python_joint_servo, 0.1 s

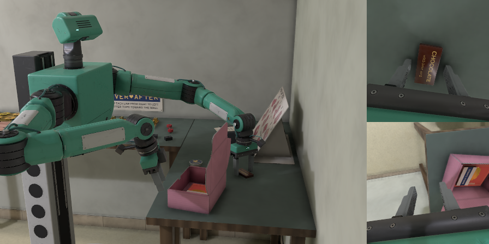R joints 86 76 -87 126 -94 72 -138, 491 -318 147, 23 21 -95, -18 97 17, 44. L joints 80 22 -92 68 -96 80 -1, 717 130 17, 1 -1 -100, -73 -68 0, 63. Torso joints 593. Base. Camera 843 -1487 714, -22 93 -29, 97 23 -1
right.servo_j([1.506, 1.324, -1.519, 2.204, -1.642, 1.251, -2.415])
right.gripper.move(0.044)
left.servo_j([1.398, 0.389, -1.608, 1.180, -1.682, 1.393, -0.020])
left.gripper.move(0.063)
torso.move(0.593)
base.move(0.000, 0.000, 0.000)

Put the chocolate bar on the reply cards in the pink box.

left.servo_j([1.398, 0.387, -1.608, 1.177, -1.681, 1.393, -0.021])
left.gripper.move(0.058)
